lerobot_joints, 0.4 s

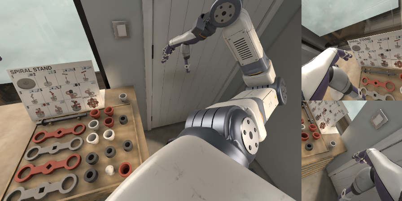R joints -48 68 96 131 95 -99 19, 305 -449 349, 0 0 -100, 100 0 0, 96, tips 15 -12 123, 21 106 124, 4 106 125, -13 107 122, -28 104 102. L joints 110 7 -72 66 68 -97 55, 632 -15 462, 0 0 -100, -100 0 0, 96, tips 15 12 123, 24 -105 124, 6 -106 125, -10 -40 66, -22 -39 59. Torso joints 689. Base. Head -49 48. Camera 103 -59 599, 44 -51 -74, -76 -65 0
{"right_j1.pos": -47.9, "right_j2.pos": 67.9, "right_j3.pos": 95.9, "right_j4.pos": 130.5, "right_j5.pos": 95.4, "right_j6.pos": -99.1, "right_j7.pos": 18.8, "right_grip.pos": 100, "right_thumb_x.pos": 14.9, "right_thumb_y.pos": -12.0, "right_thumb_z.pos": 123.1, "right_index_x.pos": 21.1, "right_index_y.pos": 105.6, "right_index_z.pos": 124.2, "right_middle_x.pos": 3.9, "right_middle_y.pos": 106.3, "right_middle_z.pos": 125.3, "right_ring_x.pos": -12.6, "right_ring_y.pos": 106.7, "right_ring_z.pos": 121.6, "right_little_x.pos": -28.1, "right_little_y.pos": 104.4, "right_little_z.pos": 102.2, "left_j1.pos": 110.0, "left_j2.pos": 7.1, "left_j3.pos": -71.7, "left_j4.pos": 65.8, "left_j5.pos": 68.0, "left_j6.pos": -97.3, "left_j7.pos": 54.6, "left_grip.pos": 100, "left_thumb_x.pos": 15.1, "left_thumb_y.pos": 12.3, "left_thumb_z.pos": 123.0, "left_index_x.pos": 23.9, "left_index_y.pos": -105.4, "left_index_z.pos": 124.3, "left_middle_x.pos": 5.9, "left_middle_y.pos": -106.2, "left_middle_z.pos": 125.3, "left_ring_x.pos": -10.2, "left_ring_y.pos": -39.8, "left_ring_z.pos": 66.1, "left_little_x.pos": -21.8, "left_little_y.pos": -38.7, "left_little_z.pos": 59.5, "t1.pos": 689.2, "forward.pos": 0.0, "left.pos": 0.0, "turn_left.pos": 0.0, "pan.pos": -49.3, "tilt.pos": 47.7}

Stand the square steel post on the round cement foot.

{"right_j1.pos": -47.9, "right_j2.pos": 67.8, "right_j3.pos": 96.1, "right_j4.pos": 130.6, "right_j5.pos": 95.6, "right_j6.pos": -99.4, "right_j7.pos": 18.8, "right_grip.pos": 100, "right_thumb_x.pos": 14.9, "right_thumb_y.pos": -12.0, "right_thumb_z.pos": 123.1, "right_index_x.pos": 21.1, "right_index_y.pos": 105.6, "right_index_z.pos": 124.2, "right_middle_x.pos": 3.9, "right_middle_y.pos": 106.3, "right_middle_z.pos": 125.3, "right_ring_x.pos": -12.6, "right_ring_y.pos": 106.7, "right_ring_z.pos": 121.6, "right_little_x.pos": -28.1, "right_little_y.pos": 104.4, "right_little_z.pos": 102.2, "left_j1.pos": 110.0, "left_j2.pos": 7.4, "left_j3.pos": -71.6, "left_j4.pos": 66.6, "left_j5.pos": 68.0, "left_j6.pos": -97.3, "left_j7.pos": 55.0, "left_grip.pos": 100, "left_thumb_x.pos": 15.1, "left_thumb_y.pos": 12.0, "left_thumb_z.pos": 123.1, "left_index_x.pos": 23.5, "left_index_y.pos": -105.5, "left_index_z.pos": 124.3, "left_middle_x.pos": 5.5, "left_middle_y.pos": -106.2, "left_middle_z.pos": 125.3, "left_ring_x.pos": -10.3, "left_ring_y.pos": -39.9, "left_ring_z.pos": 66.1, "left_little_x.pos": -21.3, "left_little_y.pos": -38.7, "left_little_z.pos": 59.8, "t1.pos": 689.2, "forward.pos": 31.7, "left.pos": 44.5, "turn_left.pos": -10.5, "pan.pos": -49.3, "tilt.pos": 47.7}
